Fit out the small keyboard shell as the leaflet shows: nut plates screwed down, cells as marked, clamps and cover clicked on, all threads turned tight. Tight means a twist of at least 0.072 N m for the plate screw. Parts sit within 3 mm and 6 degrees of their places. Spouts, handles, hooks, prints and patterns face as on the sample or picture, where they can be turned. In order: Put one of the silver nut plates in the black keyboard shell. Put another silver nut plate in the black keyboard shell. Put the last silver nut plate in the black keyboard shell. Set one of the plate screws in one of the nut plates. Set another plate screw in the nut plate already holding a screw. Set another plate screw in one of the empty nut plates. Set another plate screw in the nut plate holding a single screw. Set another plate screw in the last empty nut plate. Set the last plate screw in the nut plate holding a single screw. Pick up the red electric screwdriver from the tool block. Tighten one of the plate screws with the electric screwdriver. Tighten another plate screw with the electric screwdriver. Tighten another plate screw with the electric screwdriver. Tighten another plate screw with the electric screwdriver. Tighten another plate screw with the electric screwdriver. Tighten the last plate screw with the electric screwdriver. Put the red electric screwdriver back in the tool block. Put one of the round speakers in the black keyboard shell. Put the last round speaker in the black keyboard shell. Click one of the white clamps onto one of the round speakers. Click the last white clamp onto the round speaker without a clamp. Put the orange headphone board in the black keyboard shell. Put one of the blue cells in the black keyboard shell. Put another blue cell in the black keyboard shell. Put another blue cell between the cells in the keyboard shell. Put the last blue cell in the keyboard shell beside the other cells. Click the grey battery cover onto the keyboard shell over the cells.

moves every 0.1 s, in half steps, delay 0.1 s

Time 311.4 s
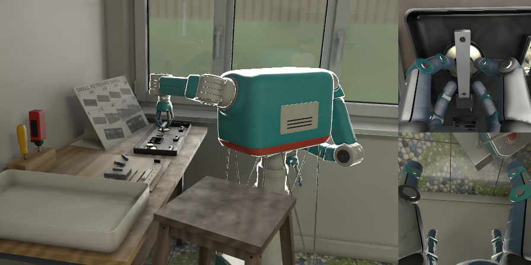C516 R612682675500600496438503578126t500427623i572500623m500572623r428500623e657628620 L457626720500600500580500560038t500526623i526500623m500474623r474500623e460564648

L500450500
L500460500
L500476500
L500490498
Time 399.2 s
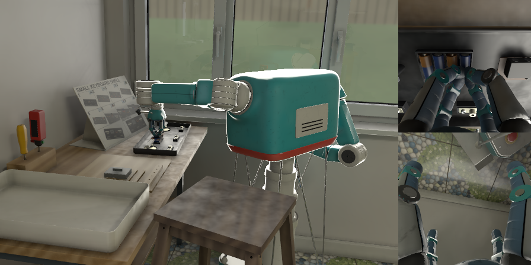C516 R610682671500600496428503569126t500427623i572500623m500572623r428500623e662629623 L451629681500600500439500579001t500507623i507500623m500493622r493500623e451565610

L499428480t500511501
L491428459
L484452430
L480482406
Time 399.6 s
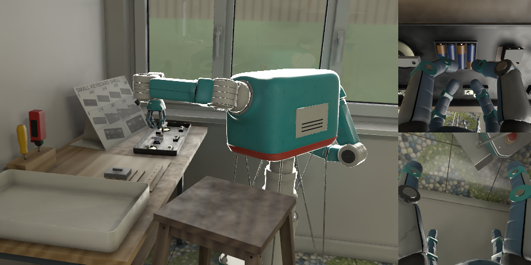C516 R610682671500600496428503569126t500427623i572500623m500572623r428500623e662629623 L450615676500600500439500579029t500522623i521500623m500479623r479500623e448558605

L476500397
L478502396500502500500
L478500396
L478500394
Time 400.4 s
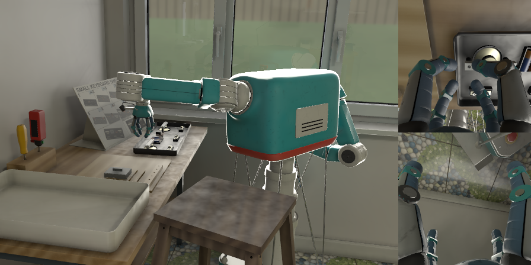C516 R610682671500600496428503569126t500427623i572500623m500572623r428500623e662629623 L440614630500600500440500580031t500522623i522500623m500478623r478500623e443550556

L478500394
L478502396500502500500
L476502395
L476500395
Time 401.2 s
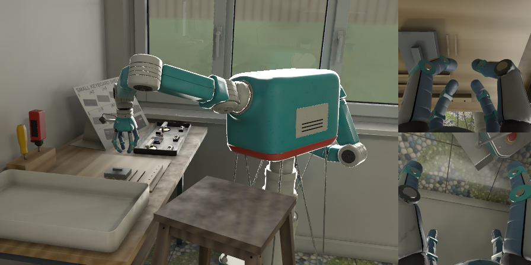C516 R610682671500600496428503569126t500427623i572500623m500572623r428500623e662629623 L431616587500600500441500581031t500522623i522500623m500478623r478500623e459535527

L484500430
L490498451
L494498475
hold
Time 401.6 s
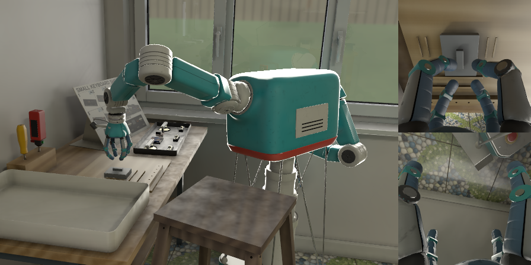C516 R610682671500600496428503569126t500427623i572500623m500572623r428500623e662629623 L427616571500600500442500581031t500522623i522500623m500478623r478500623e467529522

hold
hold
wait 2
L500500502
hold
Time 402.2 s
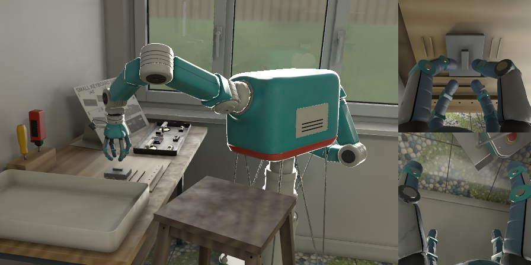C516 R610682671500600496428503569126t500427623i572500623m500572623r428500623e662629623 L427616570500600500442500581031t500522623i522500623m500478623r478500623e467529521

hold
hold
L500514500
L500530500
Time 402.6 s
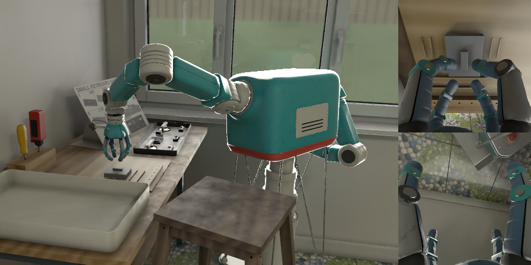C516 R610682671500600496428503569126t500427623i572500623m500572623r428500623e662629623 L427616570500600500442500581031t500522623i522500623m500478623r478500623e467529522

L500534500
L500528498
L502524498
L502520500502500500500
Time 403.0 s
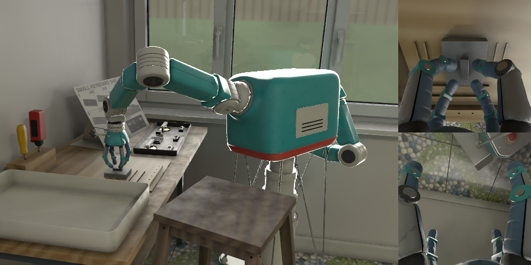C516 R610682671500600496428503569126t500427623i572500623m500572623r428500623e662629623 L427624570500600500442500581031t500522623i522500623m500478623r478500623e464531523

L500512500
hold
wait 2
Lt500495500i496500500m500505500r504500500
hold
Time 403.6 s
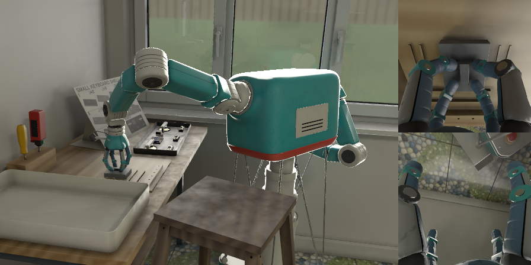C516 R610682671500600496428503569126t500427623i572500623m500572623r428500623e662629623 L427626570500600500442500581031t500522623i522500623m500478623r478500623e463532524

Lt500495500i496500500m500505500r504500500
Lt500495500i496500500m500506500r504500500
Lt500495500i496500500m500506500r504500500
Lt500499499i496500500m500501499r504500500
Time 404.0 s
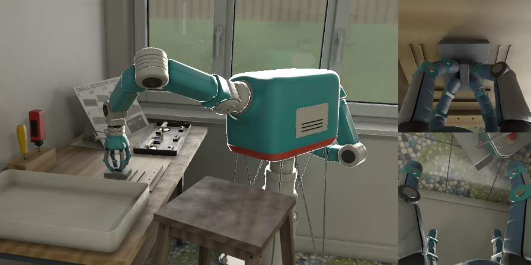C516 R610682671500600496428503569126t500427623i572500623m500572623r428500623e662629623 L427626570500600500442500581020t500516623i518500623m500483624r483500623e463532524

Lt500498498i499500499m500504498r501500499
L500498500t500488493i485500492m500518490r515500492
Lt500478487i472500481m500531479r528500481
Lt500474482i466500473m500536470r534500472
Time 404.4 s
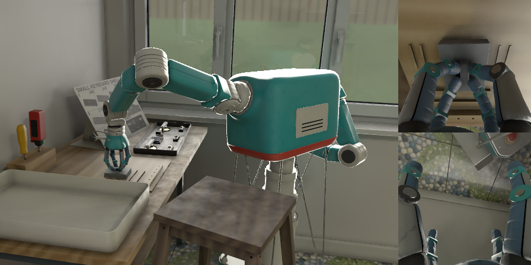C516 R610682671500600496428503569126t500427623i572500623m500572623r428500623e662629623 L427626570500600500442500581015t500514622i515500622m500486623r485500622e463532524

Li467500475m500535472r533500474
Lt500476483i467500474m500535471
hold
hold
L500482500
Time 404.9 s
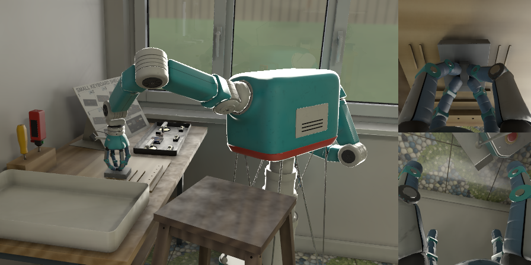C516 R610682671500600496428503569126t500427623i572500623m500572623r428500623e662629623 L427626570500600500442500581013t500512622i515500622m500486623r486500622e463532524

L501464504
L505448517500508500500
L509446539500518500500
L514464567500528500500
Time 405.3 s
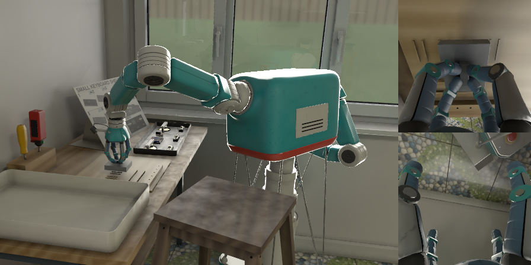C516 R610682671500600496428503569126t500427623i572500623m500572623r428500623e662629623 L428618573500600500445500583013t500512622i515500622m500486623r486500622e465530523

L519488588500536500500
L523500598500542500500
L523500598500542500500
L523500598500542500500e451538555
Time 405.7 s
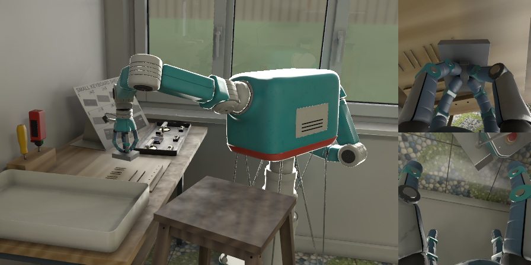C516 R610682671500600496428503569126t500427623i572500623m500572623r428500623e662629623 L432616592500600500470500595013t500512622i515500622m500486623r486500622e458536528

L523500598500542500500
L523500598502542500500
L525502595502540500500
L523500596500540502500
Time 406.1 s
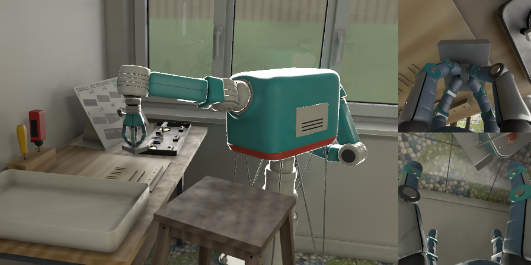C516 R610682671500600496428503569126t500427623i572500623m500572623r428500623e662628623 L437617613501600500501500600013t500512622i515500622m500486623r486500622e448544542

L523500598500540502500
L523500596500542500500
L522500594500542500500e486526594
L523500598502542500500e492522597
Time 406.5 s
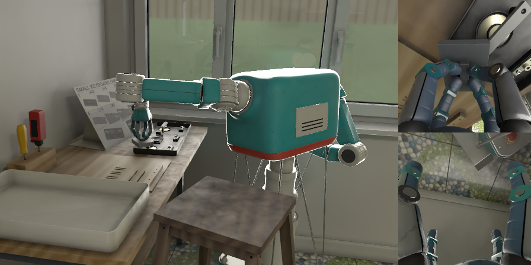C516 R610682671500600496428503569126t500427623i572500623m500572623r428500623e662628623 L441617634500600500532500595013t500512622i515500622m500486623r486500622e442553561

L523500598502540500500t500477484r533500473e500518591
L523500596502540502500
L525500595500542502500
L522502592500540500500
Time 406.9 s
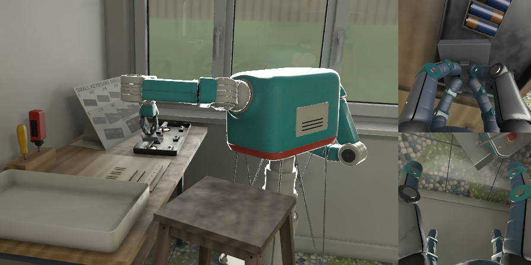C516 R610682671500600496428503569126t500427623i572500623m500572623r428500623e662628623 L447618658500600500562500578013t500512622i515500622m500486623r486500622e442558587

L521500588500538500500
L517500566502530502500
L512498545502520502500
L504496522
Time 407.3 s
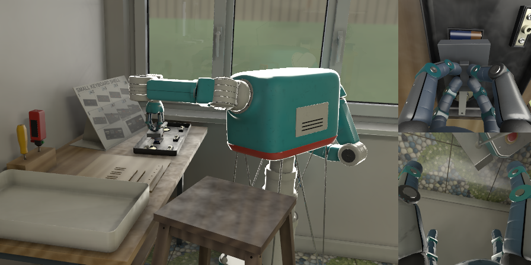C516 R610682671500600496428503569126t500427623i572500623m500572623r428500623e662628623 L450618672500600500578500563013t500512622i515500622m500486623r486500622e446560599

L501498506500502500500
hold
hold
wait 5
L500514498500502500500
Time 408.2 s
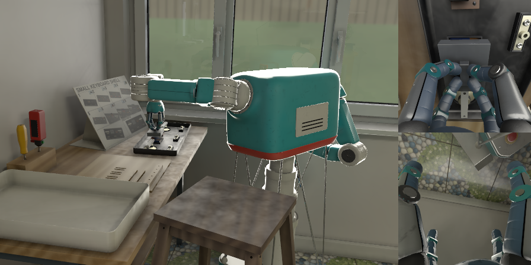C516 R610682671500600496428503569126t500427623i572500623m500572623r428500623e662628623 L450618674500600500579500561013t500512622i515500622m500486623r486500622e447560602

L500532498500504500500
L500538498500504500500
L502528500
L502520500
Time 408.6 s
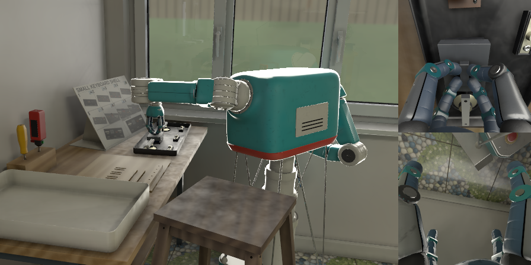C516 R610682671500600496428503569126t500427623i572500623m500572623r428500623e662628623 L450624674500600500580500560013t500512622i515500622m500486623r486500622e447563602

L500512498
L500504498
hold
hold
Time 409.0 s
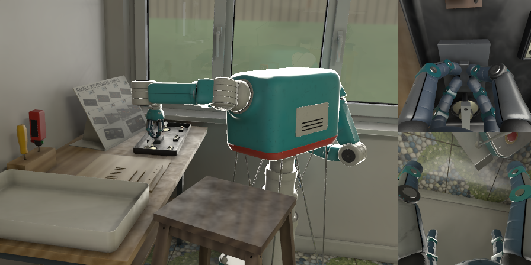C516 R610682671500600496428503569126t500427623i572500623m500572623r428500623e662628623 L450627674500600500580500560013t500512622i515500622m500486623r486500622e448564602

L500508498t500477485i467499474r534499472
L500514498
L500518498
L500524498
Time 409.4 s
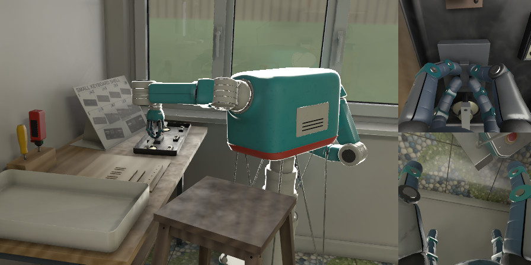C516 R610682670500600496428503569126t500427623i572500623m500572623r428500623e662628623 L450628674500600501580500560013t500513622i514500622m500486623r486500622e448565603

L502530498t500475482r533500473
L499534496
hold
L499536496
hold
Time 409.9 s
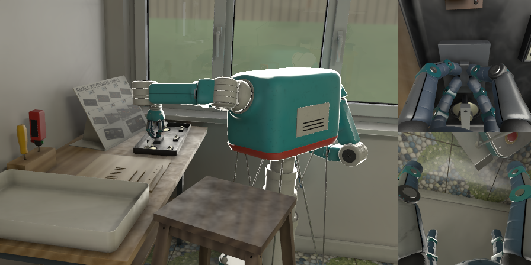C516 R610682670500600496428503569126t500427623i572500623m500572623r428500623e662628623 L450628674499600501580500560013t500513622i514500621m500486622r486500621e448565603

hold
L499528496
L499520496
L499514496
L499506496
L499500496
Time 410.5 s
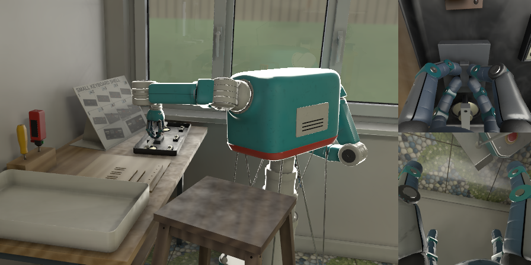C516 R610682671500600496428503569126t500427623i572500623m500572623r428500623e662628623 L450628674500600501580500560013t500513622i514500622m500486622r486500622e448565603

L499494496
L499492496
hold
hold
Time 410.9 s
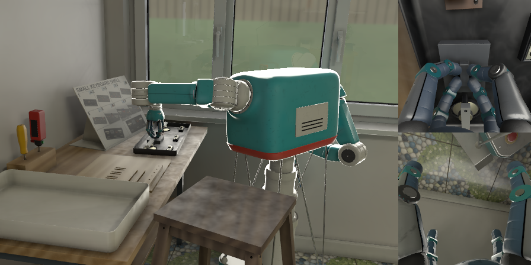C516 R610682671500600496428503569126t500427623i572500623m500572623r428500623e662628623 L450628674500600500580500560013t500513622i514500622m500486623r486500622e448565602

hold
Lt500481488i474500482m500528480r527500482
Lt500493497i490500495m500511495r510500495
L502494500t500501500i501500500m500499500r499500500
Lt500502500i502500500m500498500r498500500
Lt500503500i503500500m500497500r497500500
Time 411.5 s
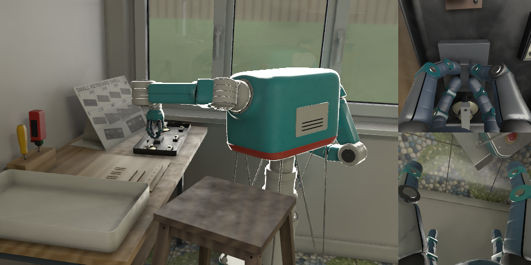C516 R610682671500600496428503569126t500427623i572500623m500572623r428500623e662628623 L450627674500600500580500560017t500515623i516500622m500485623r484500622e448565602

Lt500503499i503500499m500497499r496500499
Lt500506500i506500500m500493500r494500500
Lt500506500i506500501m500493500r495500501
Li503500501m500496500
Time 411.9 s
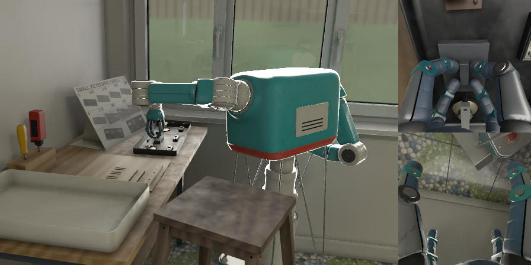C516 R610682671500600496428503569126t500427623i572500623m500572623r428500623e662628623 L450627674500600500580500560027t500520623i521500622m500480623r480500622e448564602

Lm500499500
hold
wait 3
L500482498t500509500i509500500m500491500r490500500
L500464498t500515500i515500500m500485500r485500500
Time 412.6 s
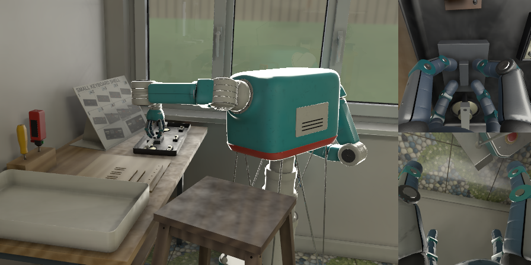C516 R610682671500600496428503569126t500427623i572500623m500572623r428500623e662628623 L450626674500600500580500560036t500525623i524500623m500476623r476500623e448564602

L502440498
L505426493t500507500
L513418480i504500500r496500500
L521416468
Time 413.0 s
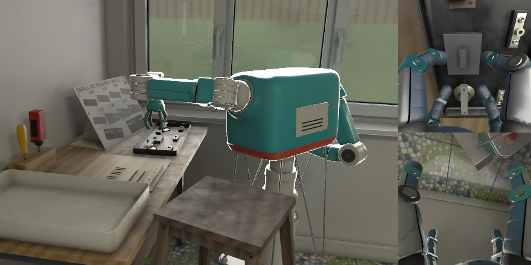C516 R610682671500600496428503569126t500427623i572500623m500572623r428500623e662628623 L452612672500600500580500560061t500537623i537500623m500463623r463500623e446557600

L524420463
L524430463
L520448472
L513464482
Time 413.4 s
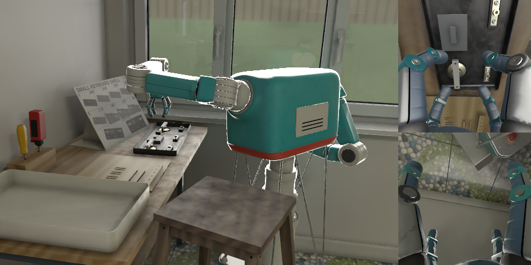C516 R610682671500600496428503569126t500427623i572500623m500572623r428500623e662628623 L456598665500600501580500560062t500538623i538500623m500462623r462500623e445551595

L507480491
hold
hold
hold
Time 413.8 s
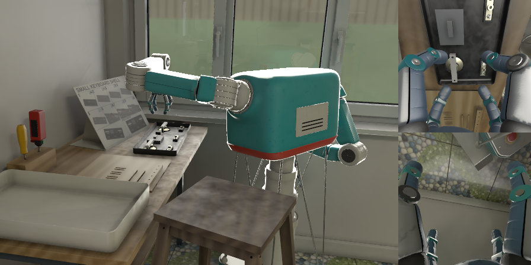C516 R610682671500600496428503569126t500427623i572500623m500572623r428500623e662628623 L457595663500600500580500560062t500538623i538500623m500462623r462500623e444548593

hold
hold
hold
hold
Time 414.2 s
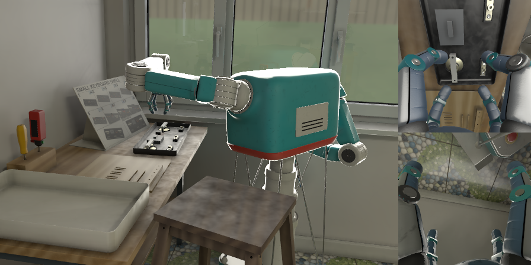C516 R610682671500600496428503569126t500427623i572500623m500572623r428500623e662628623 L457595663500600500580500560062t500538623i538500623m500462623r462500623e444548593

hold
hold
hold
hold
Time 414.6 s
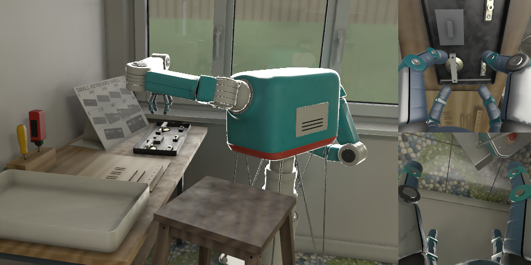C516 R610682671500600496428503569126t500427623i572500623m500572623r428500623e662628623 L457595663500600500580500560062t500538623i538500623m500462623r462500623e444548593

done
